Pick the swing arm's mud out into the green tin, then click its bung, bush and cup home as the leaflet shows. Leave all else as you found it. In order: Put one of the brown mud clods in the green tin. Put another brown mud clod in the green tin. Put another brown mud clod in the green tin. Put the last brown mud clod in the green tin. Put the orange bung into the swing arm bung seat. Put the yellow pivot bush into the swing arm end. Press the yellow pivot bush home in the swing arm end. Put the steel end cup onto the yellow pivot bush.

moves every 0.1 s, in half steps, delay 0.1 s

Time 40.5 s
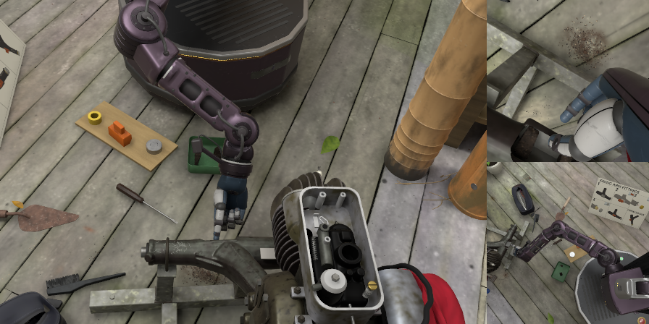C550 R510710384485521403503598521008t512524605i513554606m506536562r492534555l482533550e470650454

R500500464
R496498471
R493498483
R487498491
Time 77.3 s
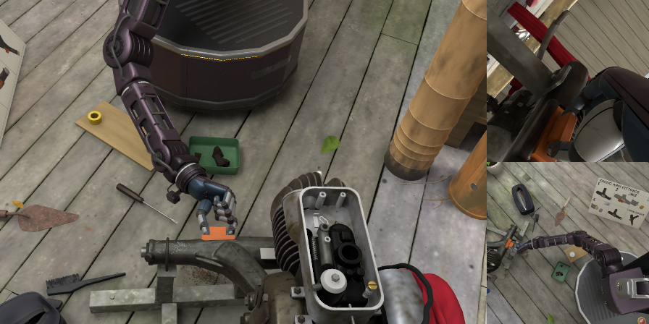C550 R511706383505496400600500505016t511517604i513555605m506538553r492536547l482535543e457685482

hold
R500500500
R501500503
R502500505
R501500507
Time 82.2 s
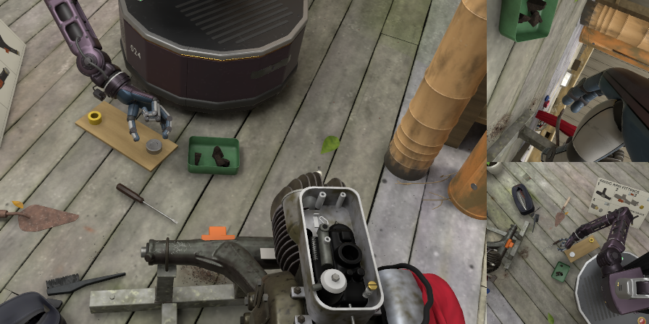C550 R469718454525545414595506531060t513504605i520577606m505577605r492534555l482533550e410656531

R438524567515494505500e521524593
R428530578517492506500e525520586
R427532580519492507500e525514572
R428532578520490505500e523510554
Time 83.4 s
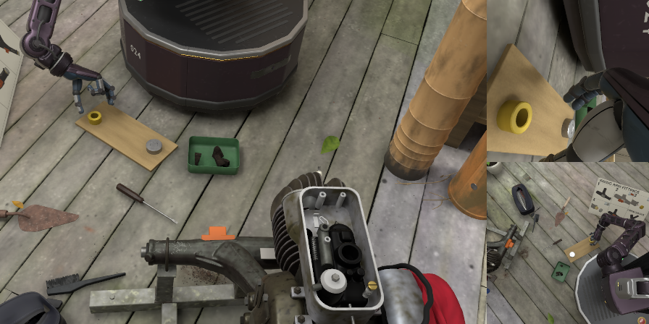C550 R430743496532579448585500553065t513501605i520578605m505578605r492534556l482533550e416661548

hold
R500502500
R501500498500500500500
hold
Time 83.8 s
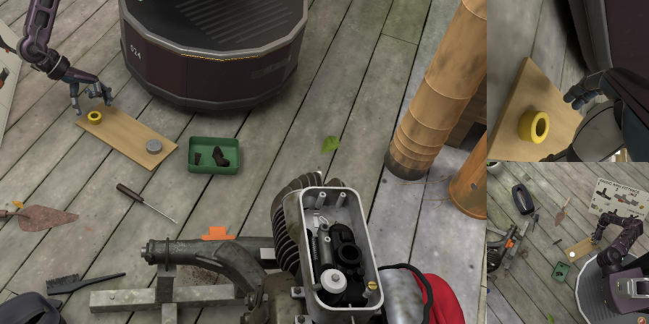C550 R429745497531582452584500554065t513501605i520578605m505578605r492534556l482533550e415661546

Rt500503500i500497500m500497500
R500506500t500505500i500495500m500495500
R500514500i500495500m500495500
R500524500t500505500i500495500m500495500
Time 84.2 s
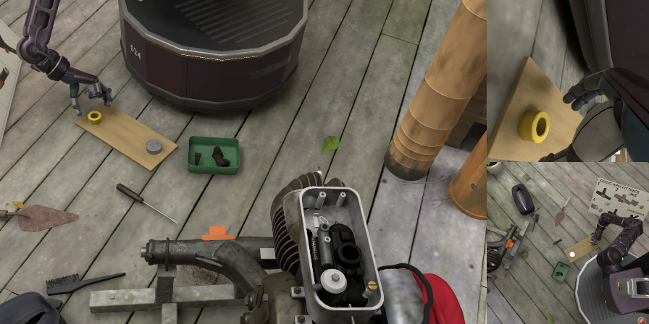C550 R429746497531582452584500554058t513504605i520575605m505575605r492534556l482533550e416662546

R500530500t500504500i500495500m500495500
R502528501t500504500i500495500m500495500
R502520501t500504500i500495500m500495500
R502512501t500504500i500495500m500495500
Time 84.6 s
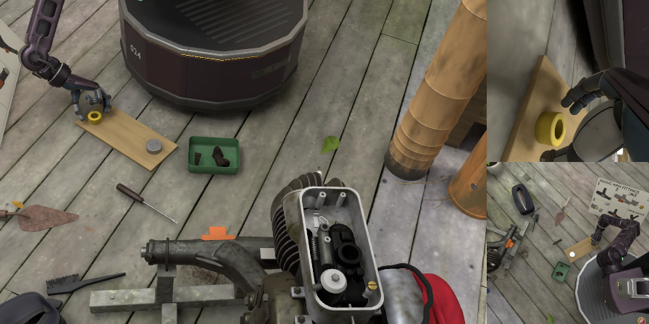C550 R429751497531582452584500554048t513508605i520569605m505569605r492534556l482533550e418667543

Rt500504500i500495500m500495500
Rt500504500i500495500m500495500
Rt500504500i500495500m500495500
Rt500504500i500495500m500495500
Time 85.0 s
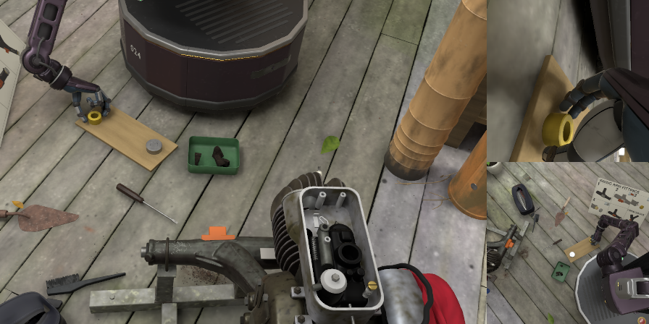C550 R429753497531582452584500554037t513513605i520563605m505563605r492534556l482533550e418667543

Rt500504500i500495500m500495500
Rt500505500i500495500m500495500
Rt500500499i500497500m500499500
Rt501512498i500495499m500495498r500500499l500500499
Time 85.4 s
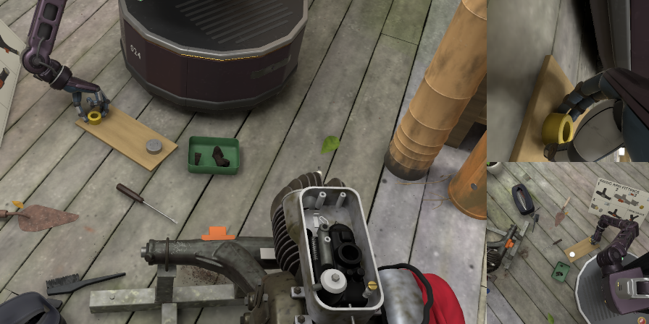C550 R429752497531582452584500554030t513515605i520558606m505558606r492534556l482533550e418667543

Rt502526493i499489497m499489495r500500498l501500498
R500498500t504537486i498484494m499483492r500500497
R501480498i498484494l501500498
R500458496503504499500t504535486i497482493m500482492r500500498l501500498
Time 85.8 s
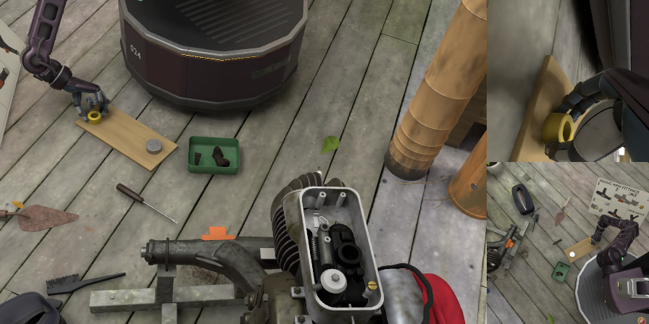C550 R429752497531582452584500554027t513518604i520557605m504558605r492534553l483533548e417666544

R502450492512510495500r500500498l500500498
R504454482521518490500r500500498l500500498
R507460477525522486500
R509462473525524486500t503535486r500500498l500500498
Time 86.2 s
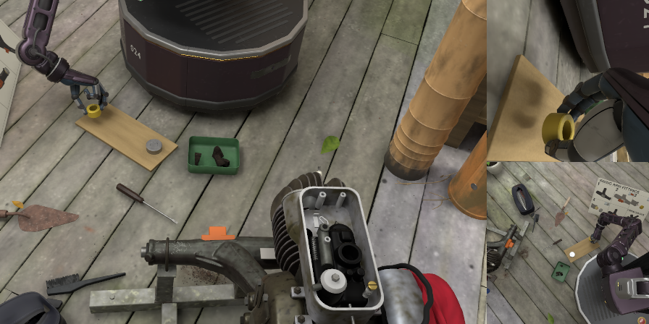C550 R430741494531586459589488543027t513518604i519557605m505558605r492533551l483533546e414660543

R509466469525524486500
R511466461527524486500
R513466455527524486500r500501498l500501499
R514466449527526486500
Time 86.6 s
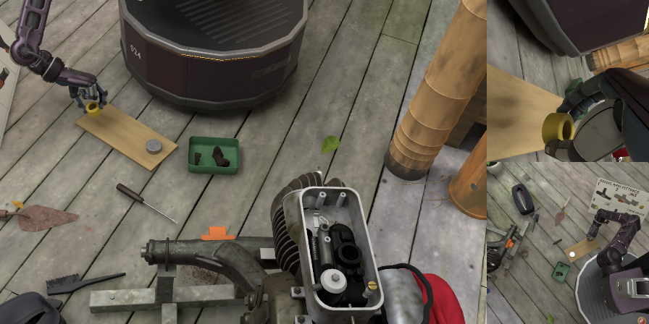C550 R432735488533589469593474526027t513518604i519557605m505558605r492533549l482533544e412657538

R517468444525526486500
R518468440524524487500
R521468435524524487500m499482493r499501499l500501499
R521470430525524486500
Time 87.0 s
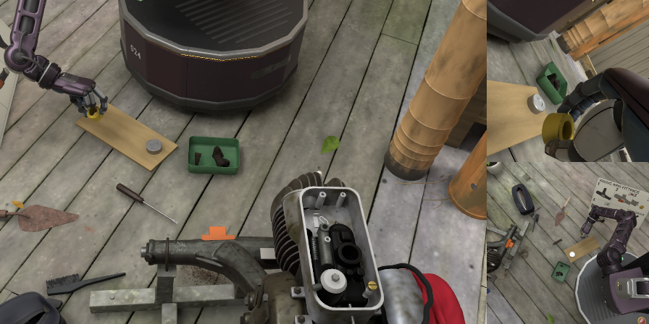C550 R435729476537590479593462503027t513518604i519557605m505558605r492534548l482534544e411656530

R523470427525524486500e503508453
R524472425524524487500
R526472419527524486500
R526474421527524486500
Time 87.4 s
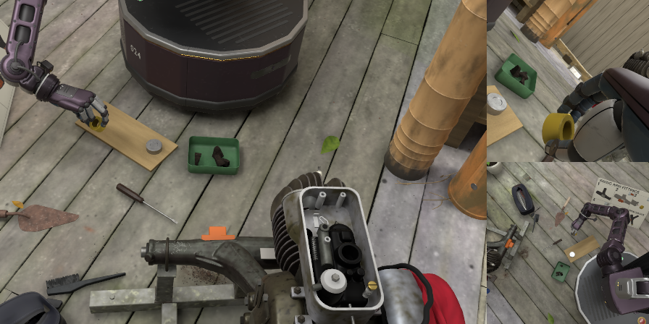C550 R440722461544589489587455479027t513518604i519557605m504557605r491535547l482535543e411657518

R526472419524526487500
R527474418524524487500
R528476416524524487500t502535486i499482494r500501499l500501500
R527478418524524487500
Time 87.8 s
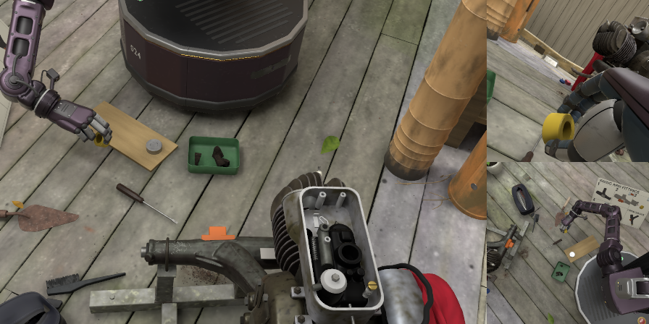C550 R446717443552585498576453456027t513518604i519557605m504557605r491535547l482535543e414657506

R527478418526526488500
R529478418526526488500
R530480421524524487500
R530482421525524486500
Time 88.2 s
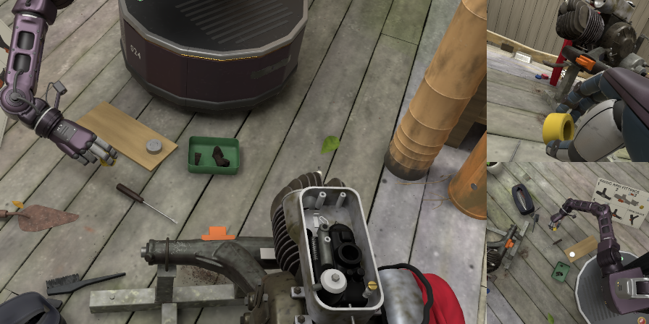C550 R452712426560580504562457434026t512518604i521556605m504558606r491536547l482536543e419657493

R530484426524524487500
R529484427526526488500
R529486432526526488500
R528488434524526487500
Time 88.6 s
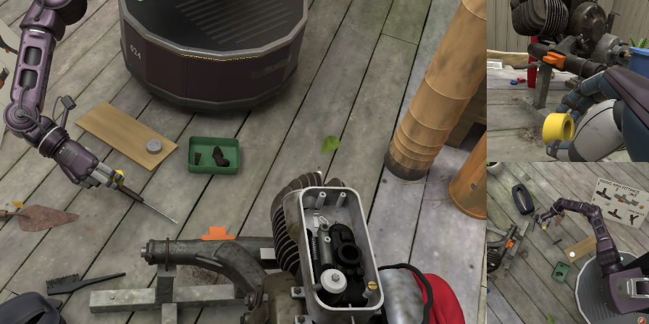C550 R459709410569572507545466417026t512518604i521556605m504558606r491536547l482536543e427658483

R528490438524526487500
R527490444524524487500
R527490451526524488500
R527494458526524488500
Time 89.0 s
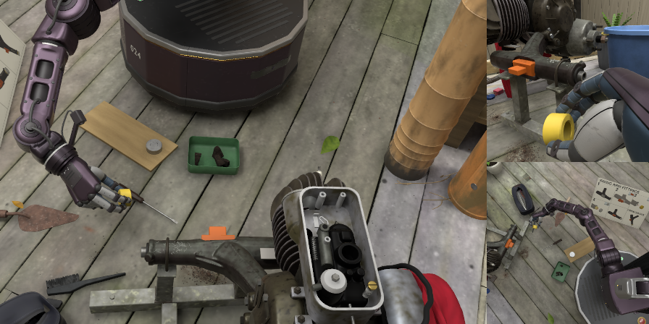C550 R465706398577564507526479406026t512518604i521556605m504558606r491536547l482536543e435659475

R526496461524524487500
R524496465522524486500
R520496474519520489500
R513498482514514494500
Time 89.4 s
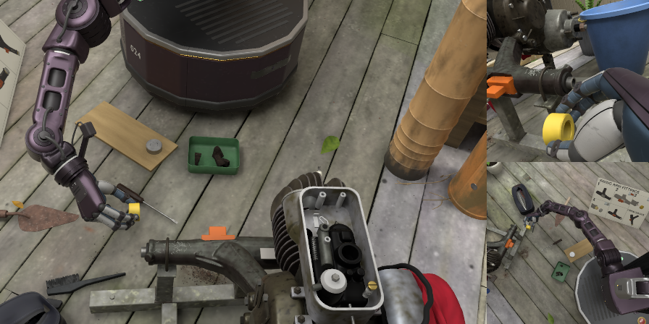C550 R470705390584555504508495400026t511518604i521556605m504558606r491536547l482536543e439659472

R507498490508508497500
hold
R502498501t505535486m500481492
hold
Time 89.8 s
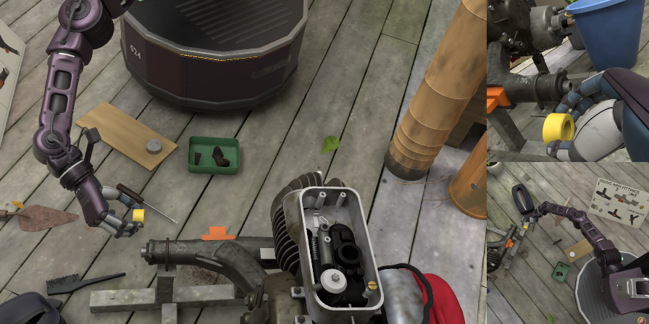C550 R472705388585553503503500400026t511518604i521556605m504558606r491536547l482536543e440659471

hold
B505494500
B513483499
B521472498
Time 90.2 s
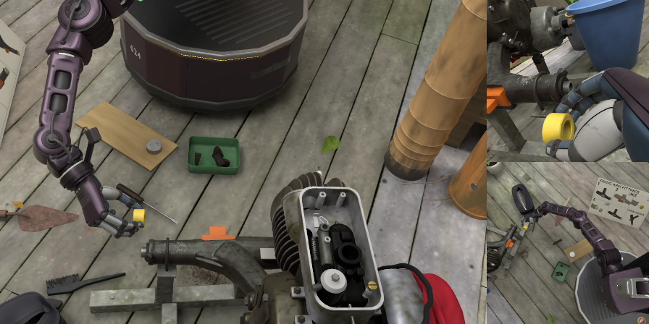C550 R471705386585553503503500400026t512518604i521556605m504558606r491536547l482536543e439659468

B524468498
R500500500 B520473498
B511486499
hold
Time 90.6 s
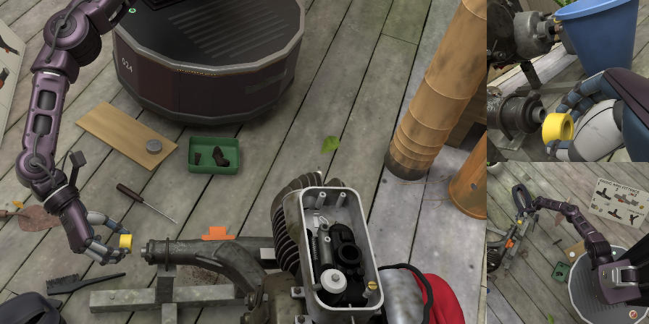C550 R467706372585553502503500400026t512518604i521556605m504558606r491536547l482536543e435659455

Rt505535486i496482494
hold
hold
hold
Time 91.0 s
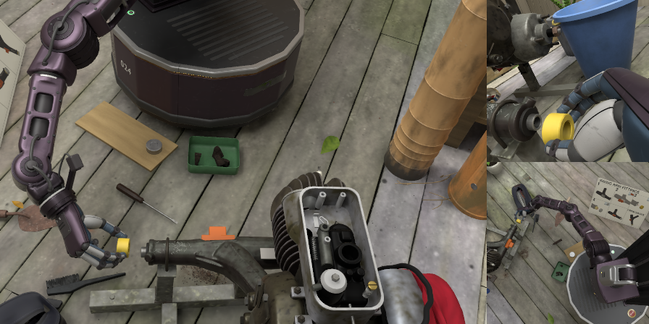C550 R467705372585553502503500400027t514518605i518557605m504557606r491536547l482536543e435659455

R510500494499498497500
R520500486500494496500
R523500489t501535486m501483492
R519498498
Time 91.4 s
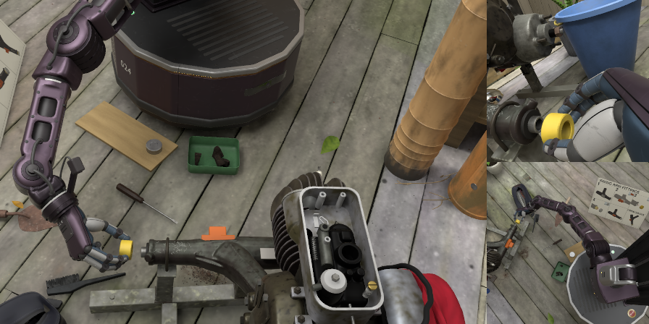C550 R470705370586551504505500400027t515518605i518557605m504557605r491536547l482536543e442661451

R513498502500500500500
R511498501
R511498501
R510498503
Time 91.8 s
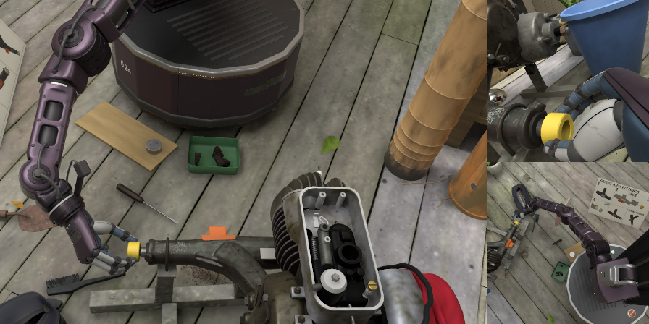C550 R473706370586551505506500400027t514517605i518557605m507557605r491536547l482536543e441661452

R510498503
R510498503
hold
hold
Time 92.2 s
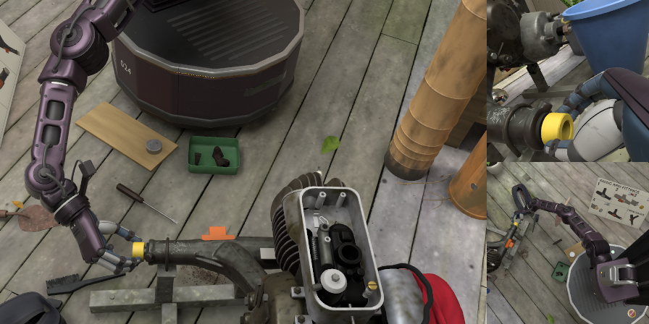C550 R474705370586551505505500400027t513517605i518557605m507557606r491536547l482536543e440661453

R502500501
hold
hold
R504498502t502539483i499480493m498481491
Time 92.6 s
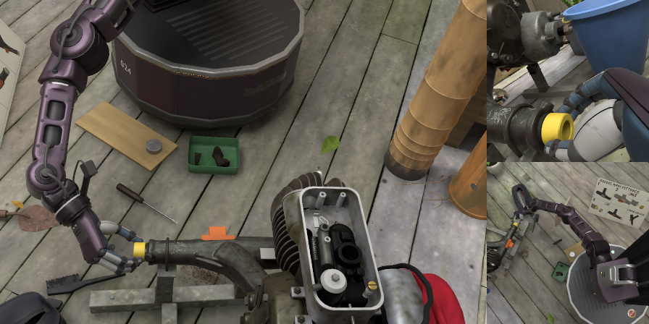C550 R474706370586551505505500400027t513517605i518557605m507557606r491536547l482536543e440661453

R508498502t503541481i499478492m498479490
R513498502t504542480i498478491
R517500502m496478489
R521500503t509542480i496480492
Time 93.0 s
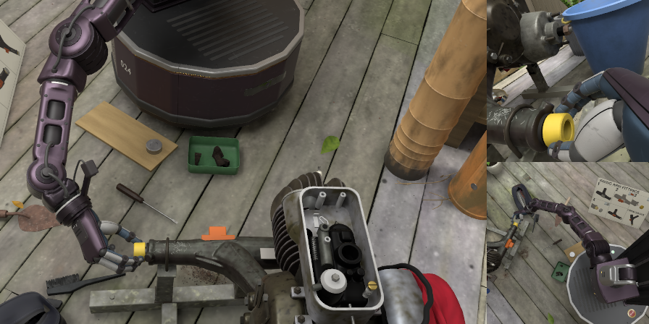C550 R475705370586551504505500400026t507518604i520555605m511558605r491536547l482536543e439661453

R522502504t512542479
R522506504
R527506504t510543480m505480491
R527506504
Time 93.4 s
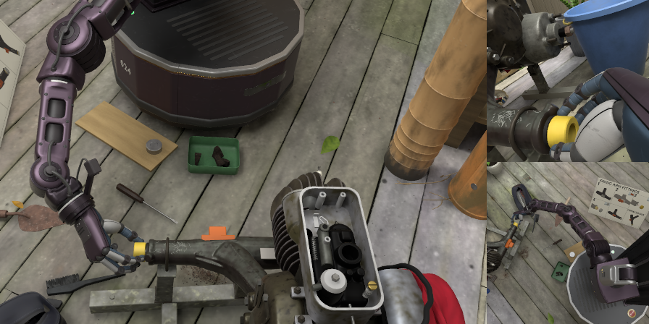C550 R476705370585552503504500400025t507517604i518554604m499556604r491536547l482536543e438660454

R524506505
R513506504
R503506504
R503506504
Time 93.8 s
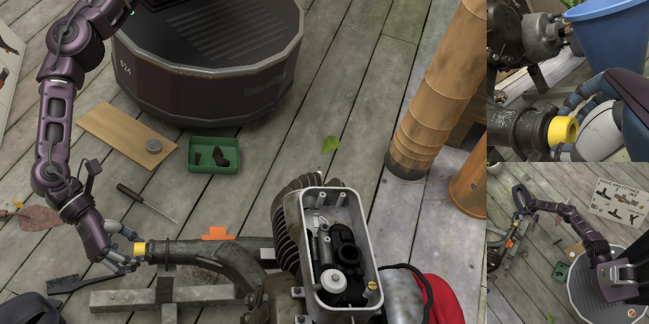C550 R476705370586551504505500400025t507517604i518554604m498556604r491536547l482536543e439660453

hold
hold
R505502503
R500500500
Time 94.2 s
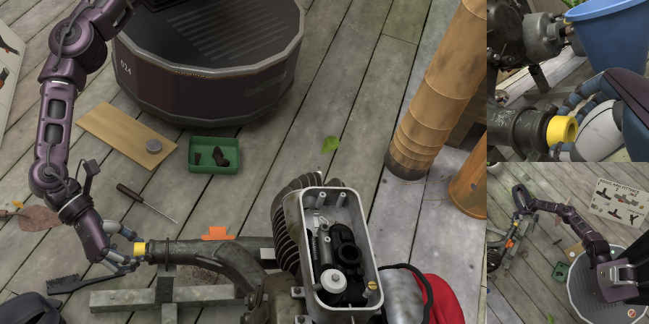C550 R475705370586551505505500400025t508517604i519555605m498556605r491536547l482536543e439660453

R497500501
R497500501
R497498501
Rt505542480i498479491
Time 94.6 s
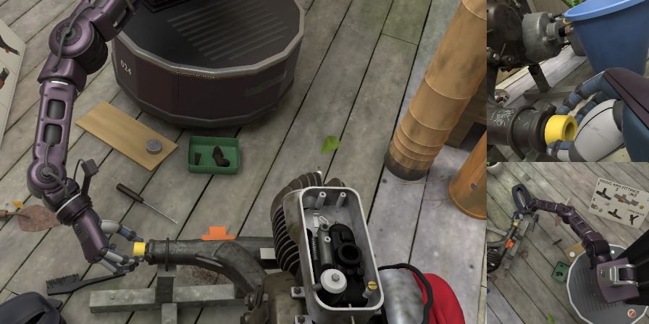C550 R475705370586551505506500400025t511517604i519555605m498556605r491536547l482536543e439660453

hold
hold
R497500501
R493500501
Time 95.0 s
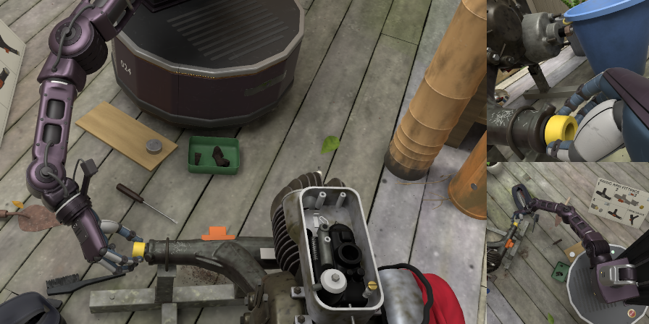C550 R474705370586551505505500400025t511517604i517556605m498555605r491536547l482536543e439660453

Rt503542480
hold
hold
R488502501
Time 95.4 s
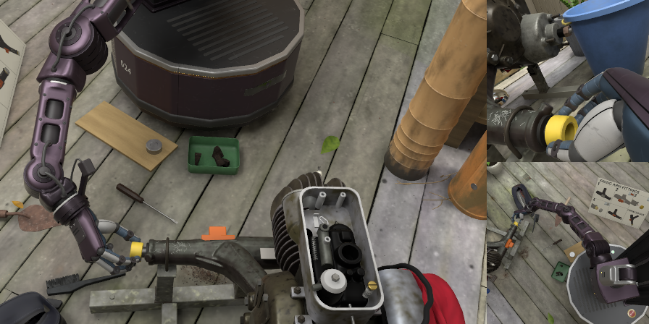C550 R473705370586551505505500400025t511517604i517556605m498556605r491536547l482536543e439660453

R478506500t502542480
R484504501
hold
hold
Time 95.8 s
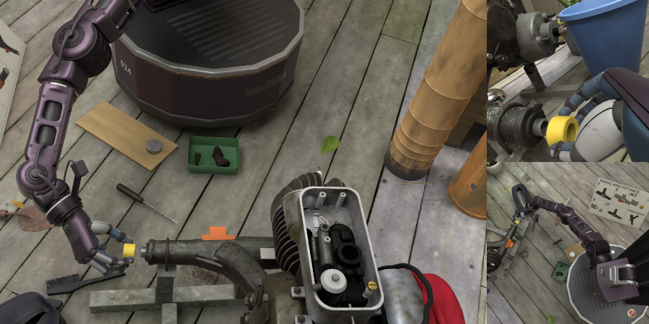C550 R470706370586551505505500400025t507518604i516555605m498557605r491536547l482536543e441661452

R501496503496500498500t505541481m506479489
R501496503492500494500
R504496502487500491500
R505496503484500488500
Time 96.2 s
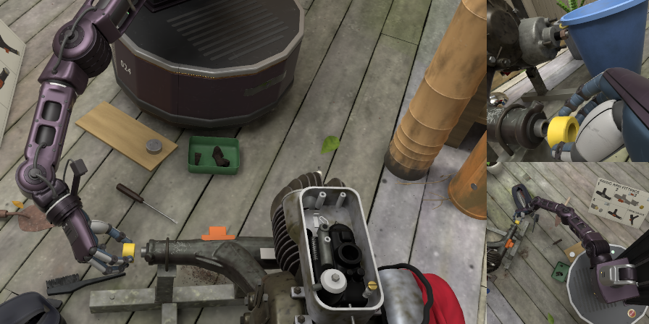C550 R471705370588547501505493400025t506518604i517555605m498557605r491536547l482536543e442662452

R505496503485500490500
R504496502490500493500
R505496503
R508498502498498499500
